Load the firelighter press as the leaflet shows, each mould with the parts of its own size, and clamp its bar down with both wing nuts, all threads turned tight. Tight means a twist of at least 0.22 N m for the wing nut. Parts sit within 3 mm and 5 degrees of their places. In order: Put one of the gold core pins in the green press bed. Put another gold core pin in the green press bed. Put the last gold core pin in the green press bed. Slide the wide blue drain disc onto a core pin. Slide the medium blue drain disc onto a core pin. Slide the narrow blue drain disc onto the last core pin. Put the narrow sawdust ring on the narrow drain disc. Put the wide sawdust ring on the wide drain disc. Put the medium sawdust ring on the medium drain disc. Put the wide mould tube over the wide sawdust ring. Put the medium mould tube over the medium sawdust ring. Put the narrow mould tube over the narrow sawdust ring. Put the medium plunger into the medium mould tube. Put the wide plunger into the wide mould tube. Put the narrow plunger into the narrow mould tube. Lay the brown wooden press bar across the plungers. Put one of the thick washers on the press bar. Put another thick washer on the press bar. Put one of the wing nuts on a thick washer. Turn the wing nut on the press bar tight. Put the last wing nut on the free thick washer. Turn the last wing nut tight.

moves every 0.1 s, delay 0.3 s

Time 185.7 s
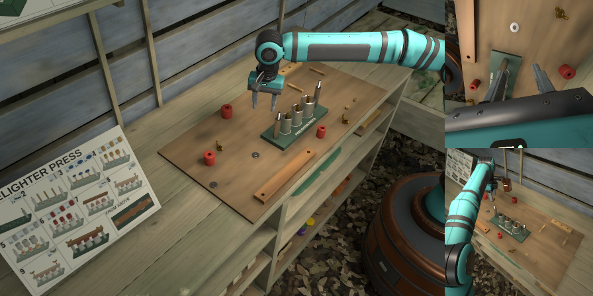C545 R527698488501600500404500528051

R448526472499503501500
R449529472
R451531474500503500500
R456532476
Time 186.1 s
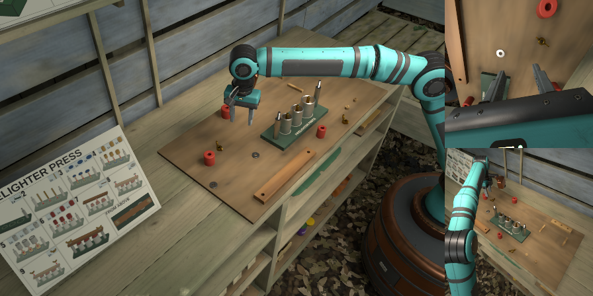C545 R510704480500600501405500531051

R462531479500502501500
R472526484
R482518490499501501500
R491509495
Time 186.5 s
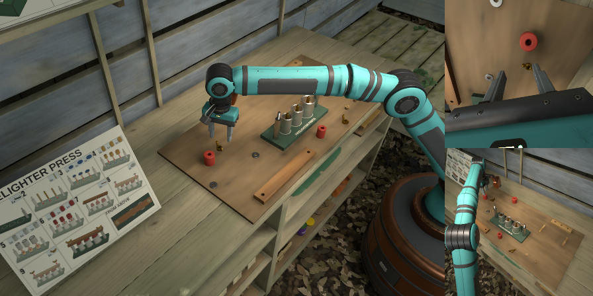C545 R492717470501600501406500534051

R497503498
hold
hold
R501506499
